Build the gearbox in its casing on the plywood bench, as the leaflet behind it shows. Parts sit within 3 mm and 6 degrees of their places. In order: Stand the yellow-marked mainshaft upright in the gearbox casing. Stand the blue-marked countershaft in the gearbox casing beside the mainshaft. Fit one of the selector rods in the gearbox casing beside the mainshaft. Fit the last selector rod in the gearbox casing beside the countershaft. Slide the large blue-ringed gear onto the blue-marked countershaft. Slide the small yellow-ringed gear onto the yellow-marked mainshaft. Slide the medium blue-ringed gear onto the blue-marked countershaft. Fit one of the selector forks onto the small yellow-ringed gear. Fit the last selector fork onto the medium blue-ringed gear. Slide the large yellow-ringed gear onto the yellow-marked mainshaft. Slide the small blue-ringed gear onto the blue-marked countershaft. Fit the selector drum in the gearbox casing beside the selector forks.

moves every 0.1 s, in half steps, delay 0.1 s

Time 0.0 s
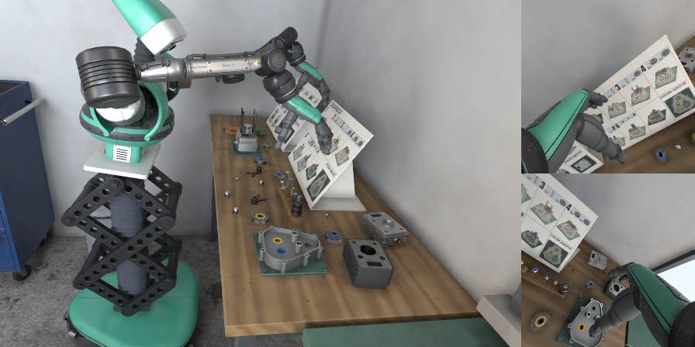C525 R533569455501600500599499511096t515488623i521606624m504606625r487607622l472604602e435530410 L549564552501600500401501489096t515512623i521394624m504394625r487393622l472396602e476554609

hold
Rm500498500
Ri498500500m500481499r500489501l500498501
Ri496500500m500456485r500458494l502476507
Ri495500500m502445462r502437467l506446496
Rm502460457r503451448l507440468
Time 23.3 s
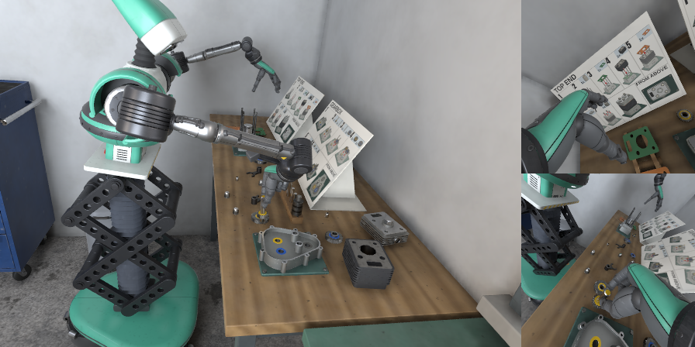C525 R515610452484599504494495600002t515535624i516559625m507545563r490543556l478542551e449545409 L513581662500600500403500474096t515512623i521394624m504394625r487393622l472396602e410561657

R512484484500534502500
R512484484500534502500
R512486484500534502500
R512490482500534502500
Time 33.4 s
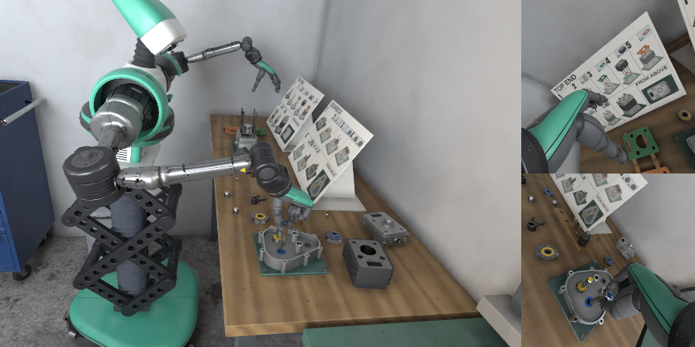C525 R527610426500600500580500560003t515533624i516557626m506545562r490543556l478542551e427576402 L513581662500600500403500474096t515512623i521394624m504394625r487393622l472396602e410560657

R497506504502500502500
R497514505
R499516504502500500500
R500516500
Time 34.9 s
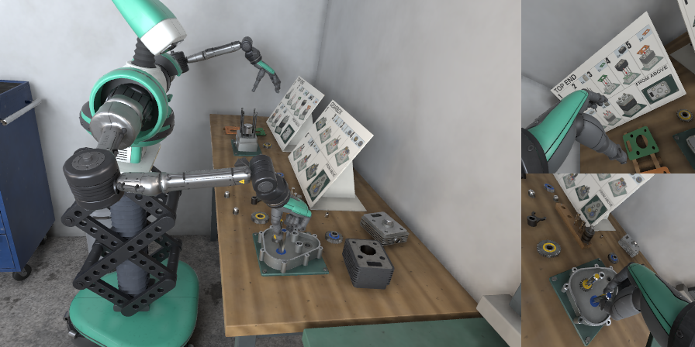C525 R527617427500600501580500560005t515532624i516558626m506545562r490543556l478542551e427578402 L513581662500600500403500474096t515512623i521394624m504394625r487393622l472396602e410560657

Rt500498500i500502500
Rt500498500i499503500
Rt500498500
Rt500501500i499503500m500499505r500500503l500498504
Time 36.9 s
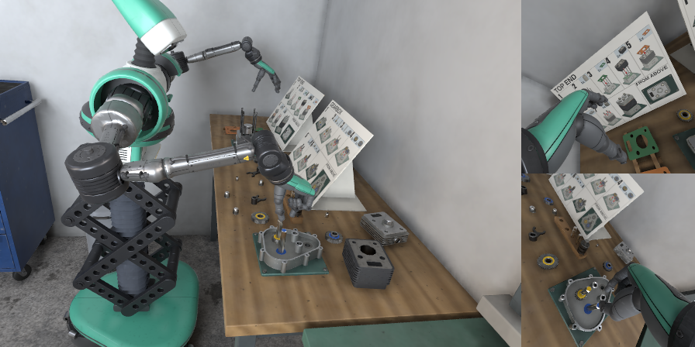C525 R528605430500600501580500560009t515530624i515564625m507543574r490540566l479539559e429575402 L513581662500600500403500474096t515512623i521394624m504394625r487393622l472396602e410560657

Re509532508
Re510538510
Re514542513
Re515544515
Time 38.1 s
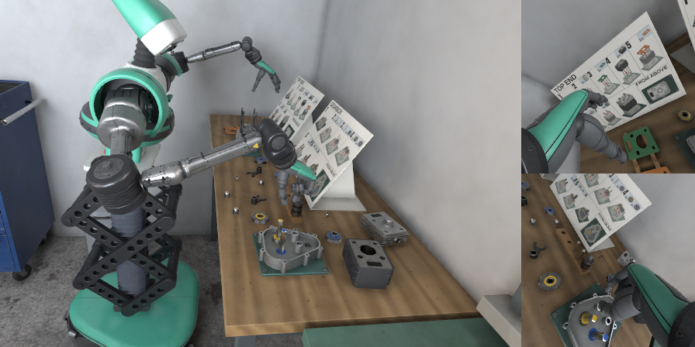C525 R531603451499600500580501560009t515530624i515564625m507543574r490540566l479539559e439580405 L513581662500600500403500474096t515512623i521394624m504394625r487393622l472396602e410561657

R519508614
R519510616
R517514614500502498500
R516520610
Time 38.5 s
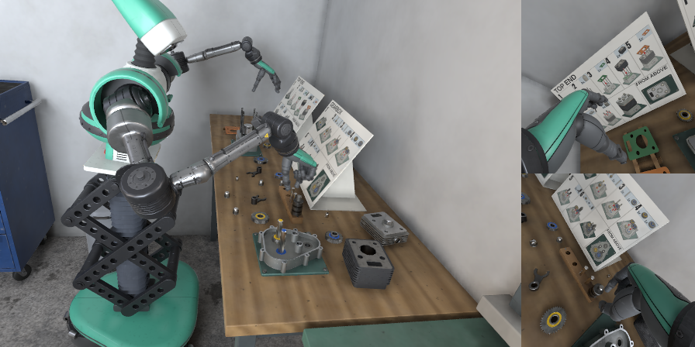C525 R535606475499600500580500559009t515530624i515564625m507543574r490540566l479539559e453589415 L513581662500600500403500474096t515512623i521394624m504394625r487393622l472396602e410561657

R514526599
R511528574
R507526546
R504516521500500500500
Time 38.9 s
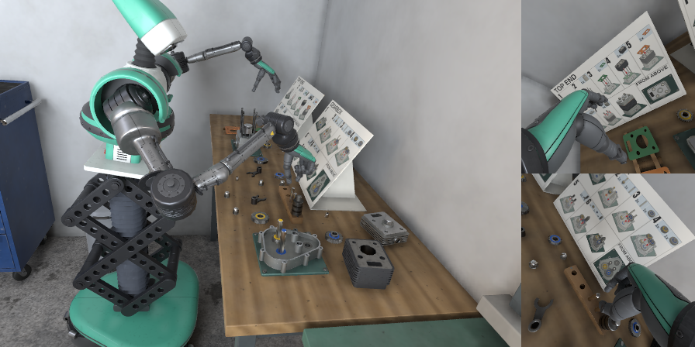C525 R537611491500600500581500559009t515530624i515564625m507543574r490540566l479539559e461596424 L513581662500600500403500474096t515512623i521394624m504394625r487393622l472396602e410561657

hold
hold
hold
hold
R501510496
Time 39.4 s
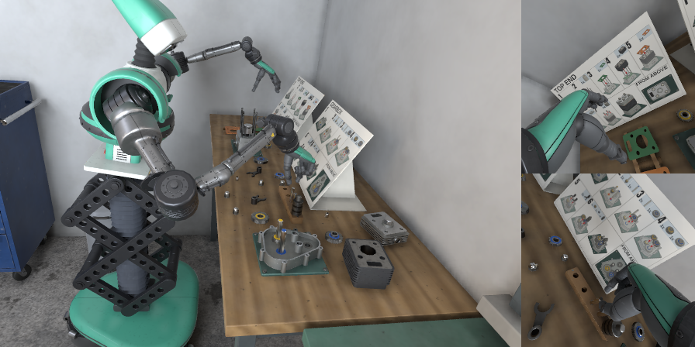C525 R538612492499600500581500559009t515530624i515564625m507543574r490540566l479539559e462596424 L513581662500600500403500474096t515512623i521394624m504394625r487393622l472396602e410561657

R502522492500500498500
R502528492
R499530496
R498528500
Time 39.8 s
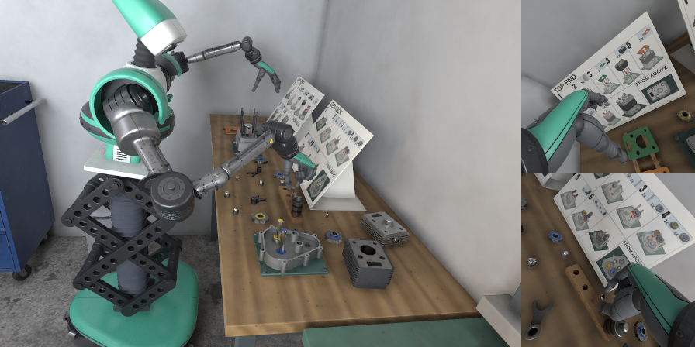C525 R538617491500600500581500559009t515530624i515564625m507543574r490540566l479539559e459597423 L513581662500600500403500474096t515512623i521394624m504394625r487393622l472396602e410561657

R500524500
R500514500
hold
hold
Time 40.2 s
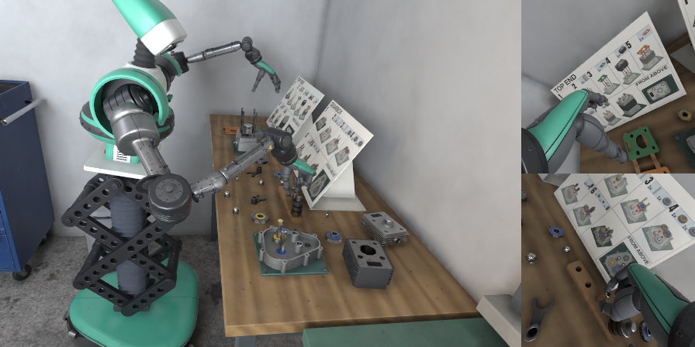C525 R538621491500600500581500559009t515530624i515564625m507543574r490540566l479539559e458598423 L513581662500600500403500474096t515512623i521394624m504394625r487393622l472396602e410561657

hold
Rt500505500i500495500
hold
Rt500505500i500495500
Rt500505500i501495500
Ri501495500
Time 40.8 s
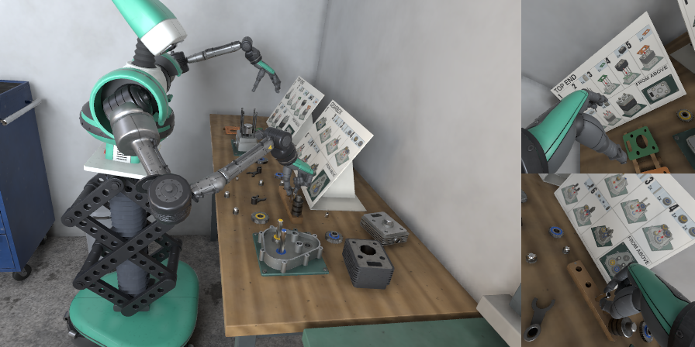C525 R538621491500600500581500559002t515535625i516559626m507543574r490540566l479539559e458598423 L513581662500600500403500474096t515512623i521394624m504394625r487393622l472396602e410561657

Rt500502499i500497499
Rt501506497i501493497m500500498r500500498l500500498
Rt501509497i501492497m500500497r500500497
R500490500m500500497r500500497l500500497
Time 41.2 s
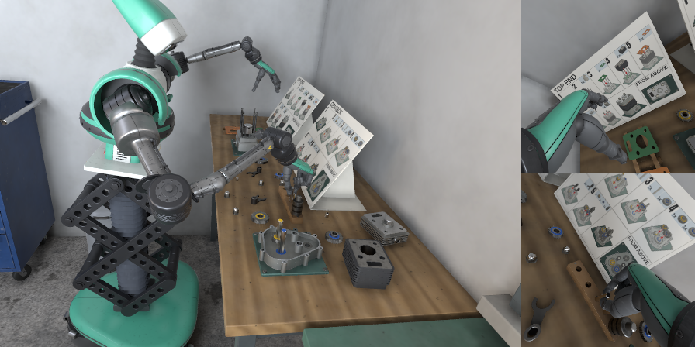C525 R538621491500600500581500559000t515535624i516557625m507544573r490540565l479540558e458598423 L513581662500600500403500474096t515512623i521394624m504394625r487393622l472396602e410561657

R500472500m500500497r500500497
R501452496i501492497m500500497r500500497l501500498
R500436490m500500497r500500497l501501498
R499426477
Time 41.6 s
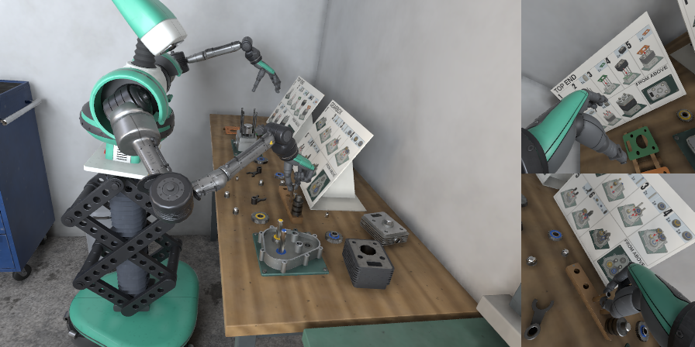C525 R538614490500600500581499559000t515536624i516557625m507544569r490540561l479540556e460596423 L513581662500600500403500474096t515512623i521394624m504394625r487393622l472396602e410561657

R498420461m500500497r500500497l500500498
R499426438
R497446418m500500497r500501498l500500498
R495474405
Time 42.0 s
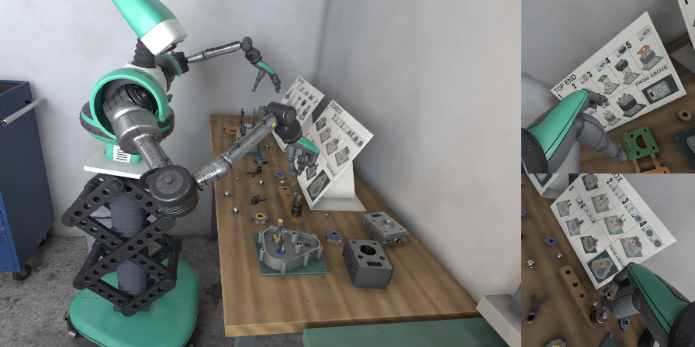C525 R538599480501600500581499559000t515536624i516557625m507544566r491540558l479540553e459589418 L513581662500600500403500474096t515512623i521394624m504394625r487393622l472396602e410561657

R496504401m500501497r499501499l500501498
R497522399500498502500
R497530399r499501499
R496528403
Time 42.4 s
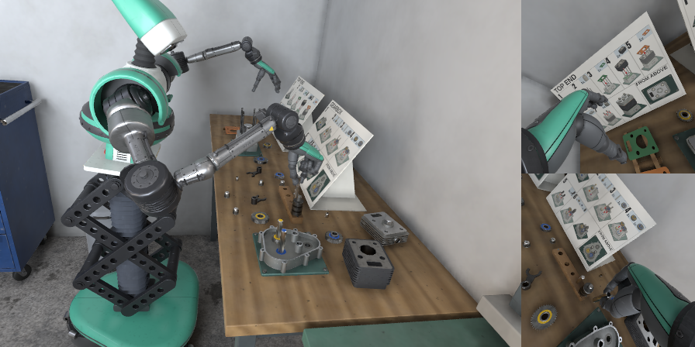C525 R537601457500600500580500560000t515536624i516557625m507545563r490541557l478541551e448584410 L513581662500600500403500474096t515512623i521394624m504394625r487393622l472396602e410561657

R497528409
R498524424r500502499l500501500
R497522446
R498516469
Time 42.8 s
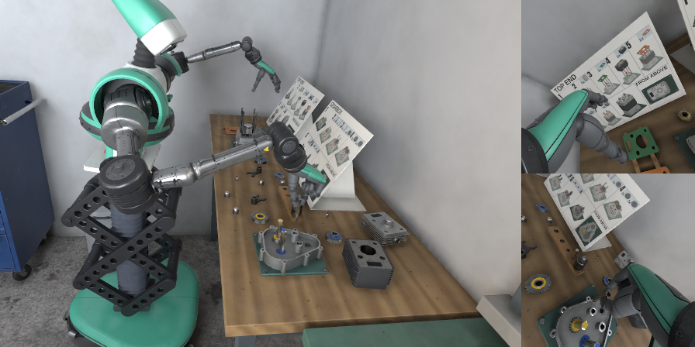C525 R536605442500600500580500560000t515536624i516557625m507545563r490543556l478542551e440581406 L513581662500600500403500474096t515512623i521394624m504394625r487393622l472396602e410561657

R499508487
hold
hold
R498506500
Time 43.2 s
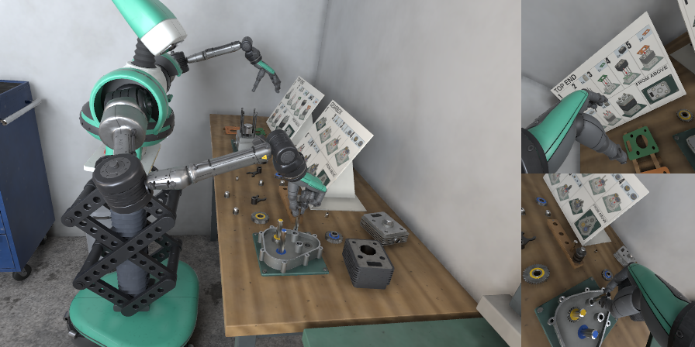C525 R536607439500600500580500560000t515536624i516557625m507545563r490543556l478542551e439581406 L513581662500600500403500474096t515512623i521394624m504394625r487393622l472396602e410561657

R498514498498500498500
R498518498
R498518500
R500526502
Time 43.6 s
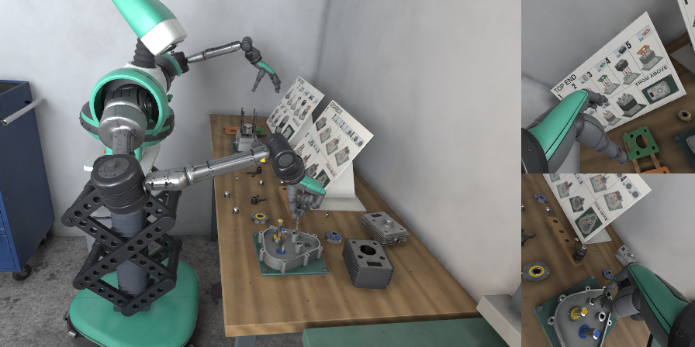C525 R536610439501600499580500560000t515536624i516557625m507545563r490543556l478542551e438581405 L513581662500600500403500474096t515512623i521394624m504394625r487393622l472396602e410561657

R500532500
R500528500502500500500
R500516500
R500506500
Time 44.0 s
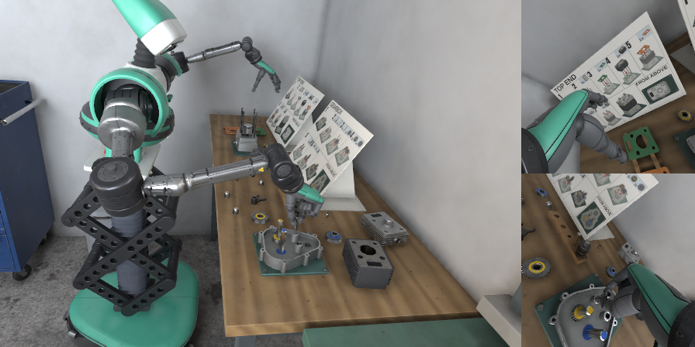C525 R536616439501600500580499560000t515536624i516557625m507545563r490543556l478542551e437583406 L513581662500600500403500474096t515512623i521394624m504394625r487393622l472396602e410561657

hold
R500500500
hold
Rt500506498i501494498
Rt500502499i500498499
Rt500499500i500501500
Rt500499500i500501500
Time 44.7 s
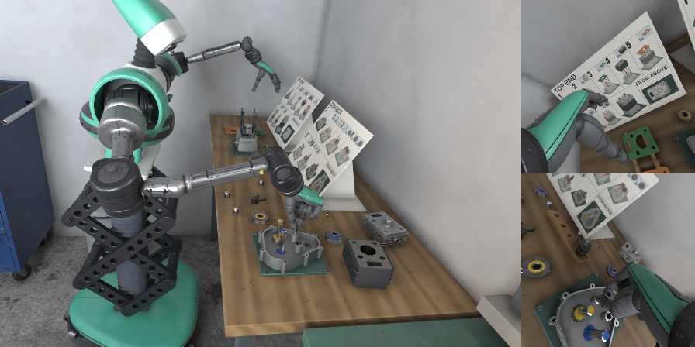C525 R536616439501600500580499560003t515534624i516559625m507545563r490543556l478542551e437584406 L513581662500600500403500474096t515512623i521394624m504394625r487393622l472396602e410561657

Rt500498500i500502500
hold
R500496500
R500482500m500500502r500499502l500499501
R500466502t500497500i499503500m500499507r500500504l501498505
R501450506m500499505r500499504l500499503
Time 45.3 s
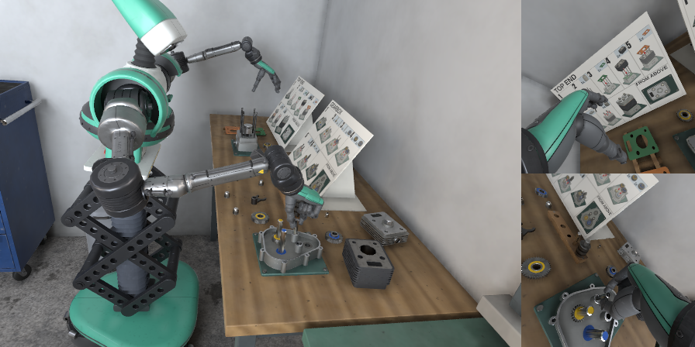C525 R536614439501600500580499560004t515533624i516561625m507545564r490542557l478541552e438582406 L513581662500600500403500474096t515512623i521394624m504394625r487393622l472396602e410561657

R500444518m500498505r500497504l501499505
R502458547m500498504r500498504l501499504
R506478579r500499505
R509494596m499500502l500500502
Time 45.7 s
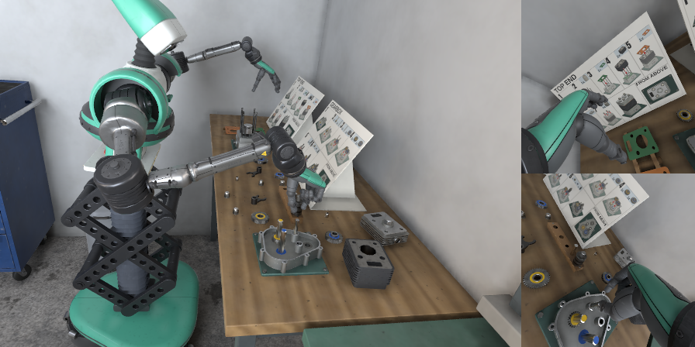C525 R536605446501600500580499560007t515531624i515563625m507542571r490540563l479539558e443582407 L513581662500600500403500474096t515512623i521394624m504394625r487393622l472396602e410561657

R508504600500502500500m499501502l500500501
R506510599r500500501
R506514599
R507520593500500500500m500501501
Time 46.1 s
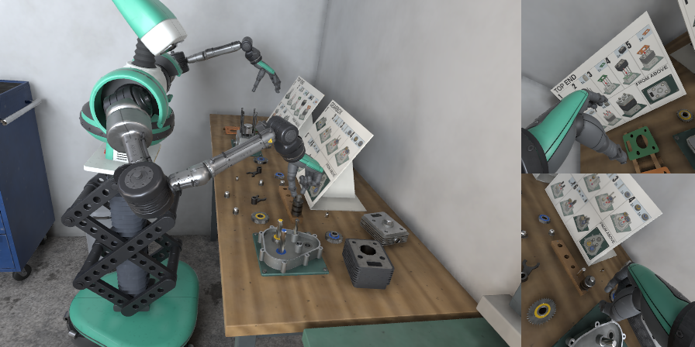C525 R538606469500600500581500559008t515530624i515563625m506543573r490540566l479539559e452589414 L513581662500600500403500474096t515512623i521394624m504394625r487393622l472396602e410561657

R506524581m500501501
R504526558m500501501
R502522537
R500514518
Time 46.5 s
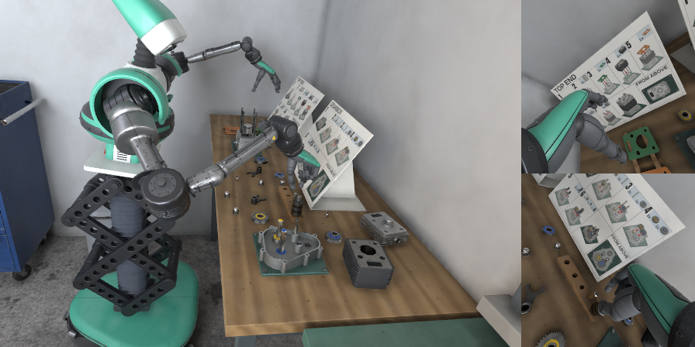C525 R539611482500600500581500559008t515530624i515563625m506543574r490540566l479539559e458594420 L513581662500600500403500474096t515512623i521394624m504394625r487393622l472396602e410561657

hold
hold
hold
hold
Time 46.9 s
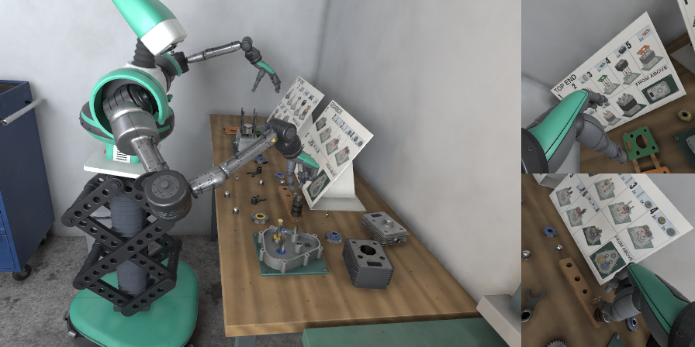C525 R539612483500600500581500559008t515530624i515563625m506544574r490540566l479539559e458595421 L513581662500600500403500474096t515512623i521394624m504394625r487393622l472396602e410561657

R499514496
R499532494
R499540494
R500536498
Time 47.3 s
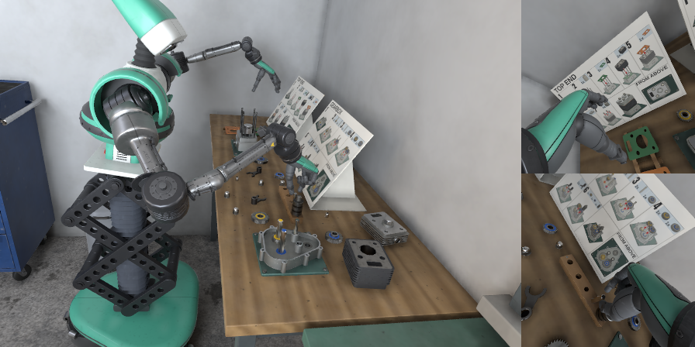C525 R539619482500600500581500559008t515530624i515563625m506544574r490540566l479539559e456596420 L513581662500600500403500474096t515512623i521394624m504394625r487393622l472396602e410561657

R500522500
hold
hold
hold
hold
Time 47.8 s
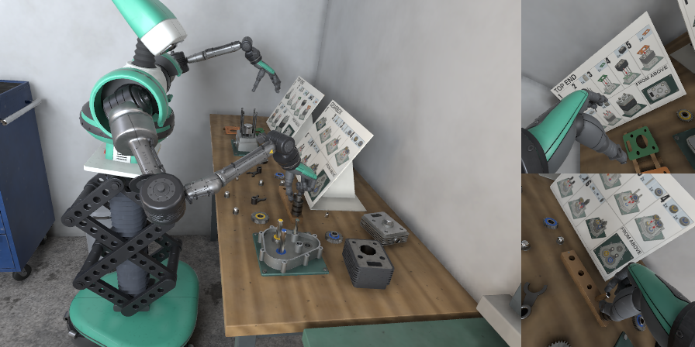C525 R539621482500600500581500559008t515531624i515563625m506544574r490540566l479539559e455597420 L513581662500600500403500474096t515512623i521394624m504394625r487393622l472396602e410561657

Rt500502500i500498500
Rt500504500i500495500
Rt500504500
Rt500504500i501495500
Rt500504500i501495500
Rt500502500i500498500
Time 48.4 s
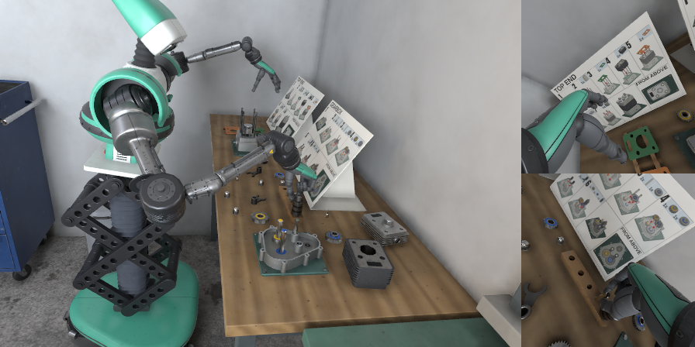C525 R539621482500600500581500559002t515535624i516559626m506544574r490540566l479539559e455597420 L513581662500600500403500474096t515512623i521394624m504394625r487393622l472396602e410561657

Rt500503499i500496498
Rt501508497i501492496m500500497r500500497l500500498
R500498500l501500497
R500480500t501509498i501492498m500500497r500500497
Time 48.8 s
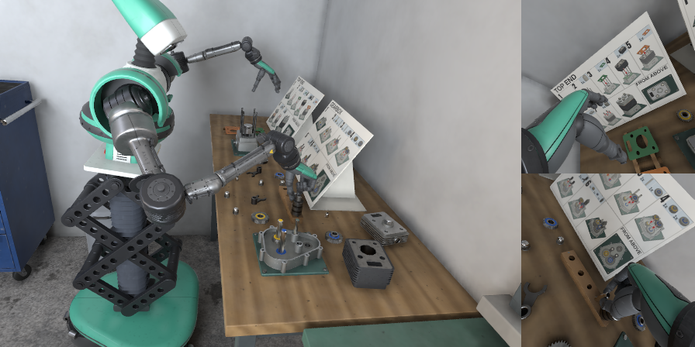C525 R539621482500600500581500559000t515535624i516557625m506544573r490540564l478539558e455597420 L513581662500600500403500474096t515512623i521394624m504394625r487393622l472396602e410561657

R500460500t501508498m500500497r500500497l501501498
R500442500m500500497r500500497l501500498
R500432498m500500497r500500497l500500498
R501426496
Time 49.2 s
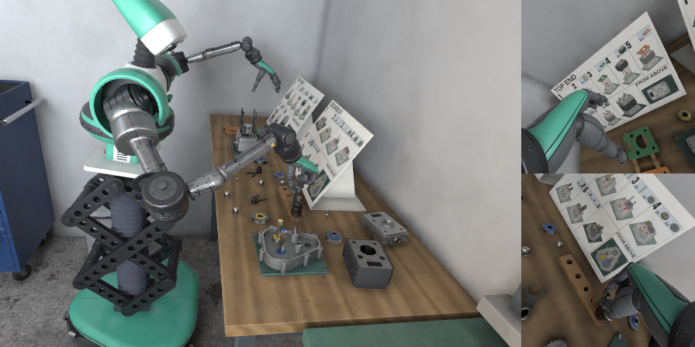C525 R539612482500600500581500559000t515536624i516557626m506544569r490540561l479540555e458594420 L513581662500600500403500474096t515512623i521394624m504394625r487393622l472396602e410561657

R500430490m500500497r500501497l500500498
R498440459
R498454424
R496472401m500500497r500501498l500501499
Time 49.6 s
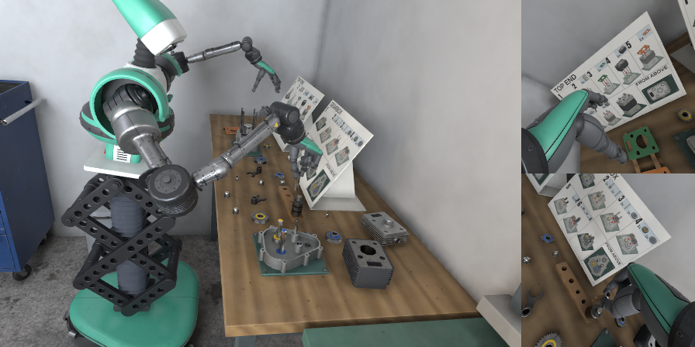C525 R539598477500600500581500559000t515536624i516557626m506544566r490541558l479540553e459589418 L513581662500600500403500474096t515512623i521394624m504394625r487393622l472396602e410561657

R496486393
R497492389
R496494391m500501499r499501499l500501499
R496498391500498502500
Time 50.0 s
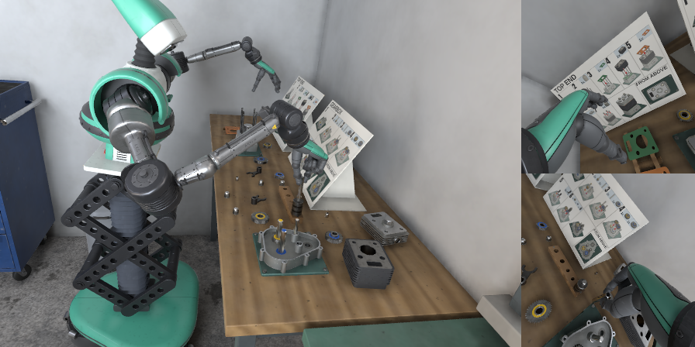C525 R538595454501600500581499559000t515536624i516557626m506544564r490541556l478541552e449583410 L513581662500600500403500474096t515512623i521394624m504394625r487393622l472396602e410561657

R497506395
R497534409
R496558430
R498558453
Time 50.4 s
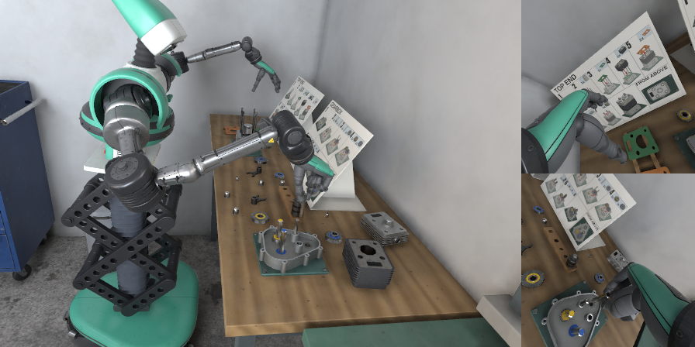C525 R538599434500600500580500560000t515536624i516557626m506545563r490542556l478542551e442581406 L513581662500600500403500474096t515512623i521394624m504394625r487393622l472396602e410561657

R498540469
R499520485
hold
hold
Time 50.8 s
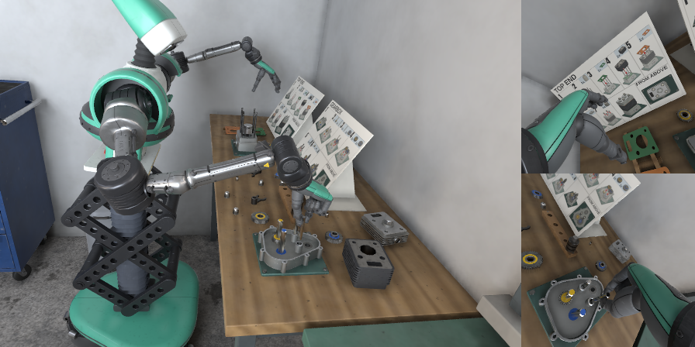C525 R537607428500600500580500560000t515536624i516557626m506545563r490542556l478542551e440582406 L513581662500600500403500474096t515512623i521394624m504394625r487393622l472396602e410561657

hold
hold
R500508500502500498500
R500514500503500496500
R498518500503500496500
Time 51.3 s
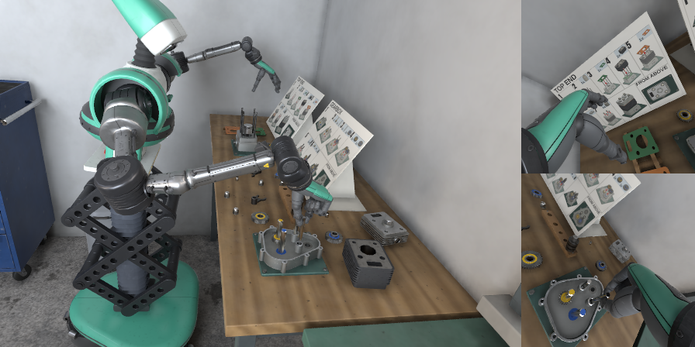C525 R538608428501600501580499560000t515536624i516557626m506545563r490542556l478542551e439583406 L513581662500600500403500474096t515512623i521394624m504394625r487393622l472396602e410561657

R500518500
R500526500
R500532500
R500528500
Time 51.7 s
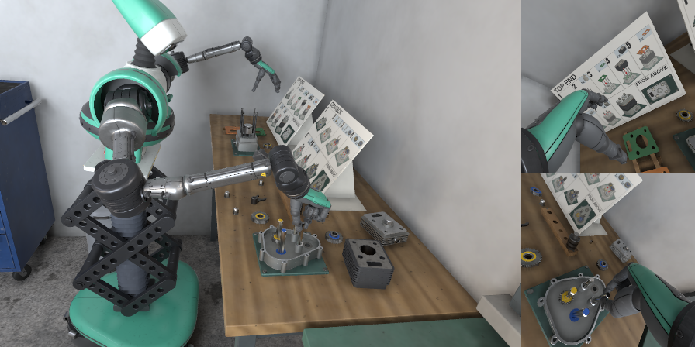C525 R538613428502600502580498560000t515536624i516557626m506545563r490542556l478542551e438585407 L513581662500600500403500474096t515512623i521394624m504394625r487393622l472396602e410561657

R500516500
R500506500
hold
hold
Rt500504499i501496499
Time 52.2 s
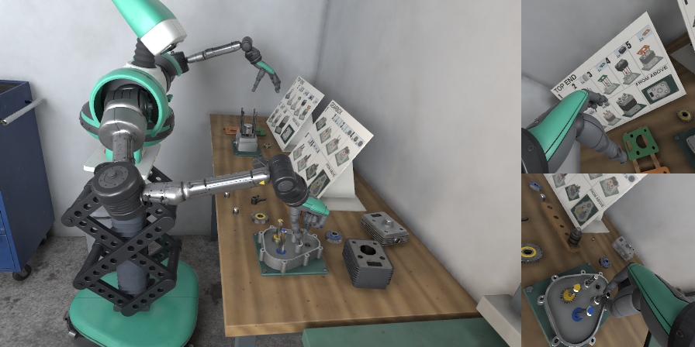C525 R538616428502600502580498560000t515536624i516557626m506545563r490542556l478542551e438586407 L513581662500600500403500474096t515512623i521394624m504394625r487393622l472396602e410561657

Rt500499500i500499500
Ri500501500
Rt500498500i500502500
Rt500498500
Ri499502500
